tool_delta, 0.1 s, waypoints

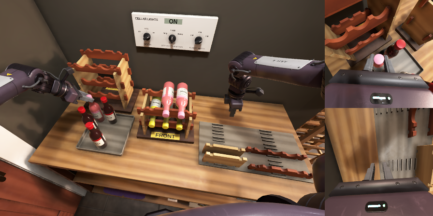R 350 597 468, 18 98 -3, -18 0 -98, 23. L -360 539 511, 44 81 39, 66 0 -75, 28. Base. Head -12 50. Camera 724, 0 77 64, 100 0 0

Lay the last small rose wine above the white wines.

R500500500 L509500487500501501472 B500500500 E501500
